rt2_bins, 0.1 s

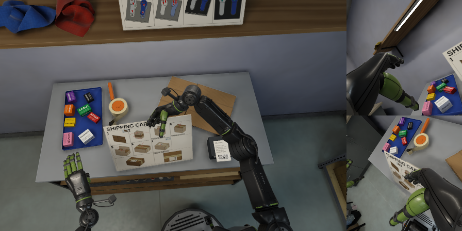R 548 64 358, -58 63 -52, 79 27 -55, 96, tips 15 -12 123, 21 106 124, 4 106 125, -13 107 122, -28 104 102. L 516 402 276, 82 7 -57, -57 -5 -82, 96, tips 15 12 123, 21 -106 124, 4 -106 125, -13 -107 122, -28 -104 102. Base. Camera 177 111 1237, 42 -14 -90, -31 -95 1

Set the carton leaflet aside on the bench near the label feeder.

0 129 129 128 127 128 128 0 128 128 128 128 128 128 128 128 128 128 128 128 128 128 128 129 129 127 128 128 128 0 128 128 128 128 128 128 128 128 128 128 128 128 128 128 128 141 147 120
